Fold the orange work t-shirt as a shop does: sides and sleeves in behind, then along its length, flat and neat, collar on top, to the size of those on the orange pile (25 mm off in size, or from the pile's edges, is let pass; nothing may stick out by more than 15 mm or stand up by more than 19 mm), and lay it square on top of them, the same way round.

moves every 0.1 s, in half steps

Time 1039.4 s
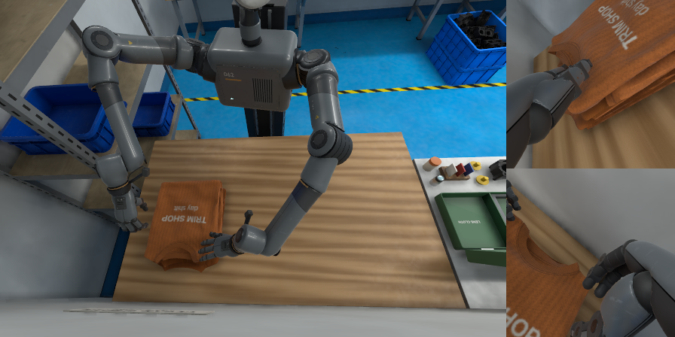C561 R386688310499600505506505400041t516518624i526576625m506576625r485576621e378595410 L459717287505600500600495508028t559397574i533357597m506347602r478355597e538628338

L500510503
L500510503
L500512500
L500512500499500501500
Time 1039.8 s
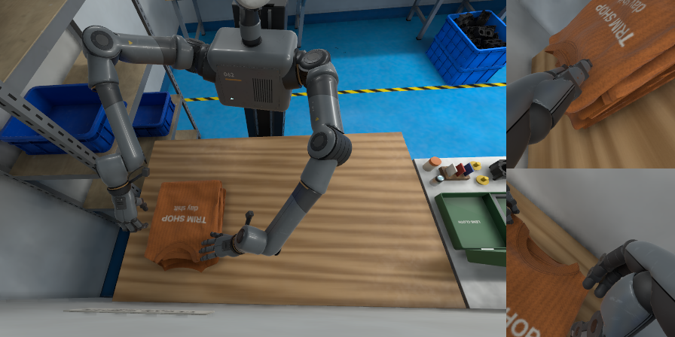C561 R386688310499600505506505400041t516518624i526576625m506576625r485576621e378595410 L459720288504600501600496507028t559397574i533357597m506347602r478355597e538631338

L500510500
L500510500
L500512500
L500512500
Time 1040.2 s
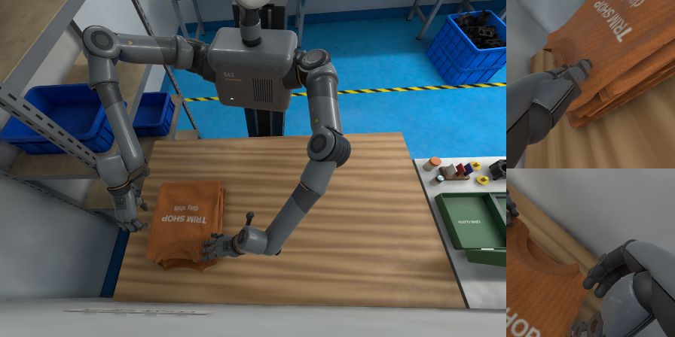C561 R386688310499600505506505400041t516518624i526576625m506576625r485576621e378595410 L459722288503600500600497507028t559397574i533357597m506347602r478355597e538633338

L500510500
L500510500
L500510500
L500510500
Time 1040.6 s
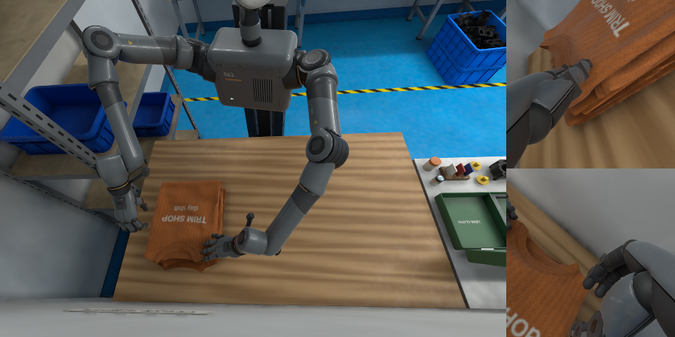C561 R386688310499600505506505400041t516518624i526576625m506576625r485576621e378595410 L459725287503600500600497507028t559397574i533357597m506347602r478355597e538635338

L501510501
L500508503
L499506501
L500506500
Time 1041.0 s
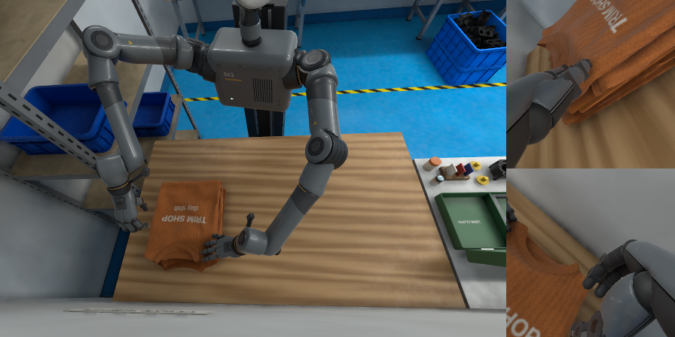C561 R386688310499600505506505400041t516518624i526576625m506576625r485576621e378595410 L459727288503600500600497507028t559397574i533357597m506347602r478355597e537636338

L500506500
hold
hold
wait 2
L503502500
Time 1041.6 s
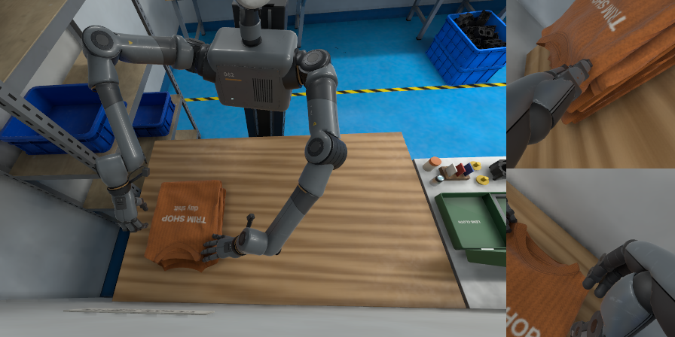C561 R386688310499600505506505400041t516518624i526576625m506576625r485576621e378595410 L459727288503600500600497507028t559397574i533357597m506347601r478355597e537637339

L506502500501500499500
L506500500
L507500499
L508500500
